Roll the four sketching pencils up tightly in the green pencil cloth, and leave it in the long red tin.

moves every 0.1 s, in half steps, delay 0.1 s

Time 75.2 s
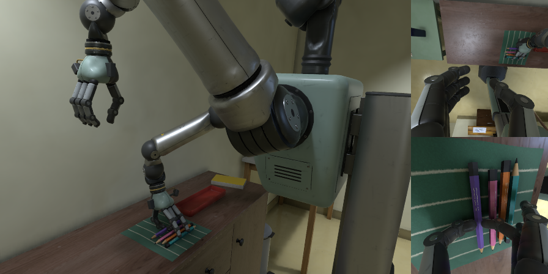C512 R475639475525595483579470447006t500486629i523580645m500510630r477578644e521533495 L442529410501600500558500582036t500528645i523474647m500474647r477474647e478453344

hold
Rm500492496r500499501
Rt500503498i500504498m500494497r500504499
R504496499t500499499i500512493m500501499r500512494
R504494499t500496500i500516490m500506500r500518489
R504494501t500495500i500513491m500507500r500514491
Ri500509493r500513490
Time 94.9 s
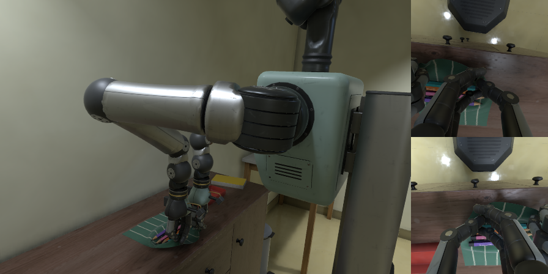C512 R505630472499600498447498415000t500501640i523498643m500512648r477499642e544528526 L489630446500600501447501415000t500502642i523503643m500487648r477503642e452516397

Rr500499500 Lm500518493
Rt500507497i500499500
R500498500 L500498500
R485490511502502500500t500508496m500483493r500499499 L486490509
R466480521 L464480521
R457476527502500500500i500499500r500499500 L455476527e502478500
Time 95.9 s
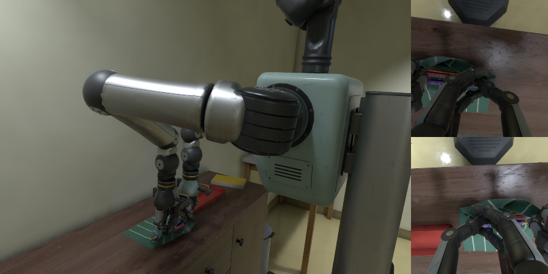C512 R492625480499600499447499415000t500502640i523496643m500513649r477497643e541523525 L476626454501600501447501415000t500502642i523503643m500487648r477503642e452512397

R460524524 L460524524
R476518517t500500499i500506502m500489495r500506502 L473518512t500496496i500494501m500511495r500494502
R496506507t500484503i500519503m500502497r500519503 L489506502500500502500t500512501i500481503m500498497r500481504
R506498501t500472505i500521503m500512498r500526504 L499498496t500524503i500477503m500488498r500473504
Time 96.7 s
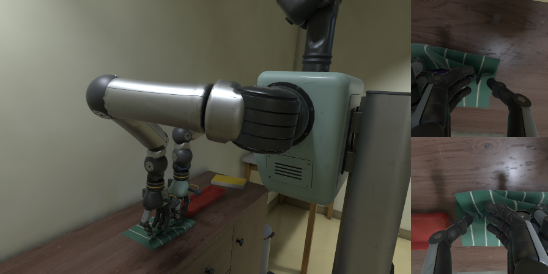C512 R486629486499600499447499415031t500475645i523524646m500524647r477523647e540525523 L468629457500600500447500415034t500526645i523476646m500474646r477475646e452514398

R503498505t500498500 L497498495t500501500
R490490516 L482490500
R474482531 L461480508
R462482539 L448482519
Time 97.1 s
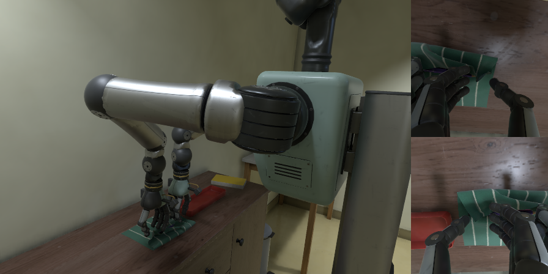C512 R485628488500600499447499415036t500472645i523526646m500526647r477526647e540525523 L466629457500600500447500415037t500528645i523474646m500474646r477474647e452514397

R452490540 L443490526e508496518
R442500540 L441500534e515506532
R438510537 L439508541e516516539
R444520530 L446520537e519528541
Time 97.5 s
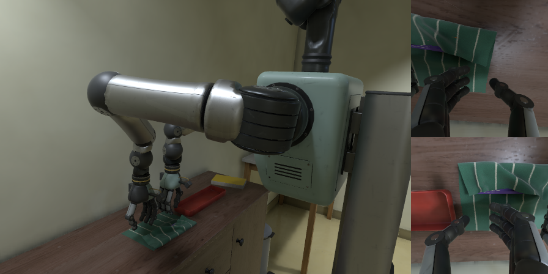C512 R475626497500600499447499415036t500472645i523526646m500526647r477526647e537524520 L454627462500600500447500415036t500528645i523474646m500474646r477474647e453513400

R456526523 L459526527e518532537
R479520512 L478520514e513524525
hold
R502498500
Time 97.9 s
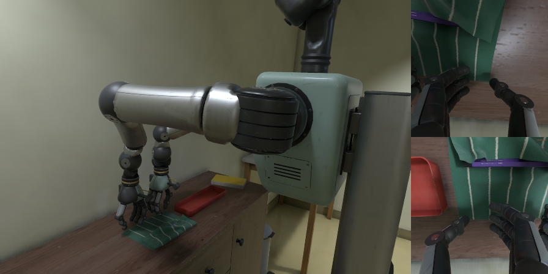C512 R465631502500600499447499415036t500472645i523526646m500526647r477526647e531527513 L444632469501600500447500415036t500528645i523474646m500474646r477474647e457517407

hold
L502498500
R505508507 L504508509
R507520516 L509520516
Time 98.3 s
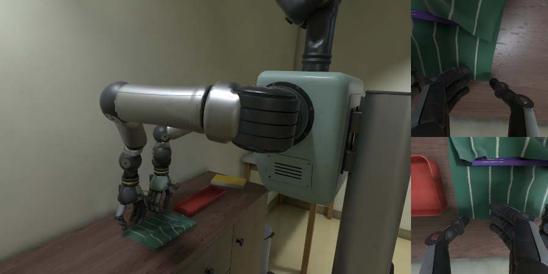C512 R465631502500600500447499415036t500472645i523526646m500526647r477526647e531527513 L444632469500600500447501415036t500528645i523474646m500474646r477474647e457518407

R509528516 L507528514
R506530508 L505530505
R502524498 L504522501
R503516497 L501514496
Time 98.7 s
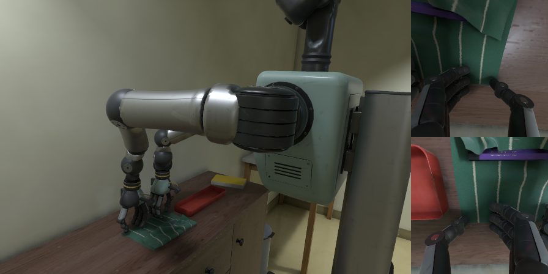C512 R466636505499600500447499415036t500472644i523526646m500526646r477526646e531530512 L445638472500600500447500415036t500528645i523474646m500474646r477474647e459523411

R503512497
R502510498m500501501 L500510498i500500501
Rt500500501i500501501
R502508498500500500500m500502501r500501501 Lm500500501
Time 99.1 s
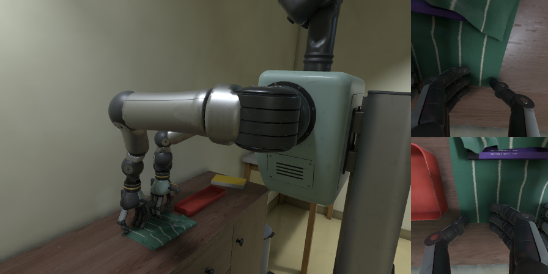C512 R466636505499600500447500415036t500472645i523526646m500525646r477526646e531531512 L445638472500600501447501415036t500528645i523474646m500474646r477474647e460523411

Rr500502501 Lr500499500
Lm500499501
Rt500501500i500499500m500500501r500499500 Li500500501m500501501r500501500
R501508496t500502500m500499500 L502508498t500499500m500501500r500501500
R501508494498500500500t500509498i500496499m500496499r500495499 L504506501t500492498i500503499m500504499r500504499
R500506492t500515496i500493498m500493498r500492498 L506506501t500486496i500507498m500507498r500507498
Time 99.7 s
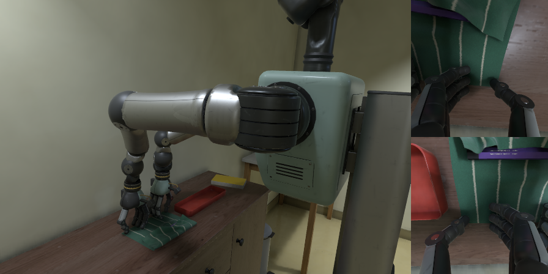C512 R465636505499600500447500415032t500474644i523525646m500524646r477525646e531531512 L445638472500600501447501415034t500527644i523475646m500476646r477475646e460523411

R500506492t500516495i500492498m500492498r500491498 L506506501t500484495i500508498m500508498r500508498
R502504492t500512496i500493498m500493498r500492498 L506504501i500507499m500507499r500507499
R503502495500500498500t500508497i500494499m500494499r500494499 L506504499t500492498i500506499m500506499r500506499
R503502495t500506499i500495500m500494500r500495500 L504504499t500494500i500505500m500506500r500505500
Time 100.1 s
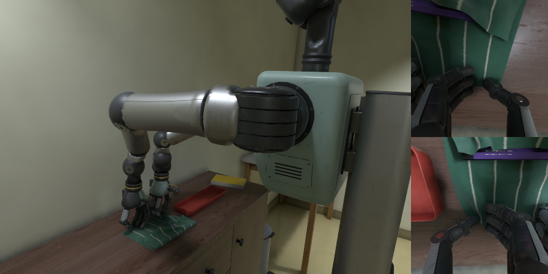C512 R465637504499600499447499415011t500489640i523516644m500518644r477515644e530531511 L446638474500600501447501415012t500512640i523483644m500482644r477484644e460524412

R502504492i500496500m500494500r500496500 L504504499t500495500i500505500m500506500r500504500
R502504492t500504500i500496500m500494500r500496500 L506504499t500496500i500505500m500506500r500504500
R504506493t500504500i500496500m500495500r500497500 L506504499t500496499i500505500m500506499r500504499
R503506495i500496500m500495500r500497500 L504506499t500496499i500505500m500506499r500504499
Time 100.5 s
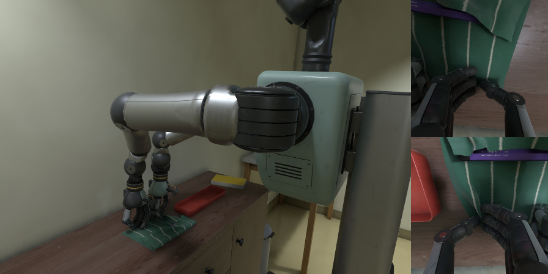C512 R464637502499600499447499415001t500494640i523511644m500512644r477510644e529531510 L447639475500600501447501415002t500507640i523489644m500488644r477488644e461524413

R503506495t500504500i500497500m500495500r500497500 L504506499t500496499r500504500
R503506495t500504499i500497500m500495500r500497500 Li500503500m500504500
Ri500497500r500497500 L503506495t500497500i500503500m500504500r500503500
Rt500505498i500497499m500494499 Lt500497499m500504500
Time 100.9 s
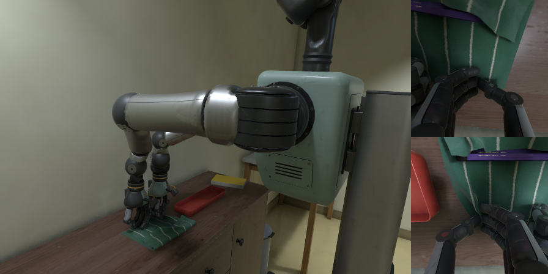C512 R464637502499600499447499415000t500494641i523508644m500510645r477506644e529531509 L448639476500600501447501415000t500505640i523493644m500491644r477493644e461524413

R505508497t500506498i500497499r500498500 Lt500496499i500503500m500505500r500503500
hold
Lt500495499i500503500
Ri500498500m500493499r500499500 Lt500495498m500506499r500502499
Rt500507498 Lt500495498i500502500r500502499
Rr500499500 Lt500494498i500502500m500507499
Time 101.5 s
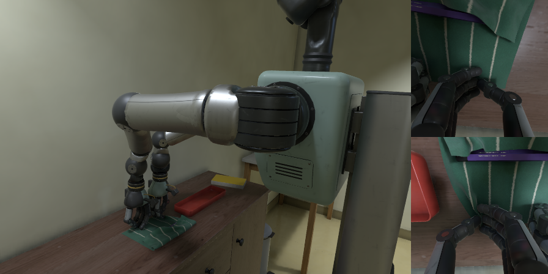C512 R464637502499600500447499415000t500494641i523505644m500511645r477505644e529531509 L448638476500600501447501415000t500504640i523495644m500491645r477496644e461524413

Rt500507497i500499500 L501508494
Rt500509496i500497499m500491498r500497499 Lt500492496i500503499m500508498r500503499
R505506495t500510495m500490497 L501504494t500491496i500503499m500509498
R505502497r500497499 L501502494
R503502497t500511495 Lm500510497r500502500
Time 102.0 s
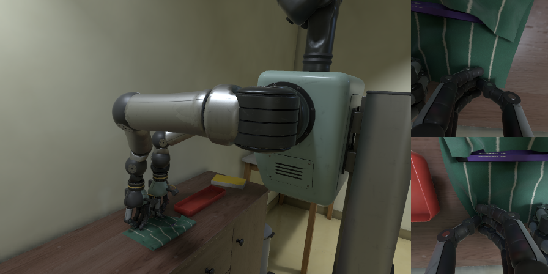C512 R464637502500600499447499415000t500495641i523503643m500511645r477502643e529531510 L448638475500600501447501415000t500502641i523499643m500490646r477499643e461524413

Ri500498500 Lt500491496i500502500m500511497r500502500
Rm500489497
Rr500499500 Lt500491495m500512496
Li500501499r500502500
Rt500511494i500499499m500488496 Lt500490495
hold
R505498497 L503498495m500513496
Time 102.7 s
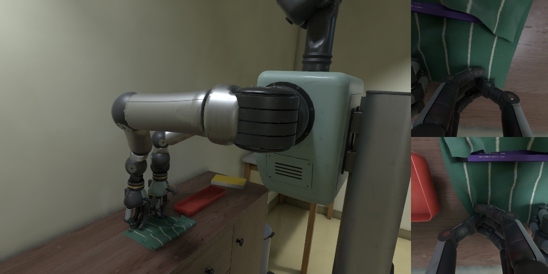C512 R464637502500600500447499415000t500495642i523501643m500511646r477500643e529531509 L448638475500600501447501415000t500501641i523502642m500490646r477502643e461524413

R507486495i500499500r500499500 L506486493
R508474494 L508476494i500501501
R507478495m500487496 L505478495m500514495r500501500
Lt500490495i500501500
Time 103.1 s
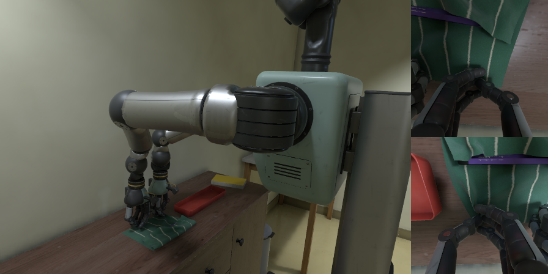C512 R465633501500600500447499415000t500496642i523500643m500512646r477499643e530529512 L448635475500600501447501415000t500501641i523502643m500490647r477502643e460521412

Rt500511495 Li500501499m500515494
Ri500499500 Lt500491495i500501500m500514495
R502498498t500511494m500486495r500499500 Lt500498499i500497502m500510497r500497502
Rt500511494 Lt500504501i500494503m500507498r500494503
